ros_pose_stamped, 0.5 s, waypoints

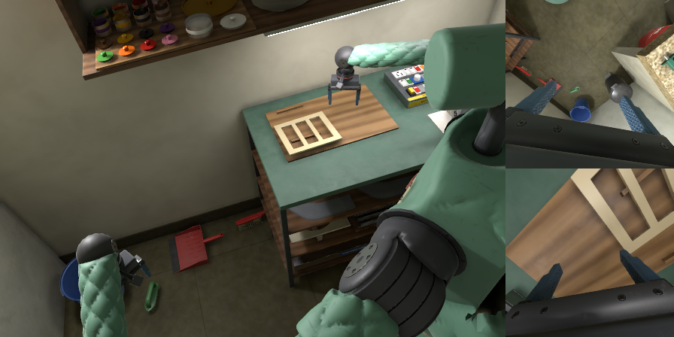R 675 -612 928, -4 7 -100, 86 50 0, 100. L 649 499 1094, 0 0 -100, 0 100 0, 110. Base. Camera 16 539 2076, 49 -43 -76, -76 -64 -12
right_pose: {position: {x: 0.6748, y: -0.6123, z: 0.9276}, orientation: {x: -0.498, y: -0.867, z: -0.019, w: 0.034}}
right_gripper: {position: 0.1002}
left_pose: {position: {x: 0.6489, y: 0.4990, z: 1.0938}, orientation: {x: 0.000, y: -1.000, z: 0.000, w: 0.002}}
left_gripper: {position: 0.1100}
base: {forward: 0.0000, left: 0.0000, turn_left: 0.000}

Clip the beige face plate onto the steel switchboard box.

right_pose: {position: {x: 0.7502, y: -0.4464, z: 0.9127}, orientation: {x: -0.278, y: -0.959, z: -0.013, w: 0.046}}
left_pose: {position: {x: 0.6490, y: 0.5007, z: 1.0930}, orientation: {x: 0.000, y: -1.000, z: 0.000, w: 0.001}}
base: {forward: 0.0000, left: -0.0001, turn_left: 0.000}
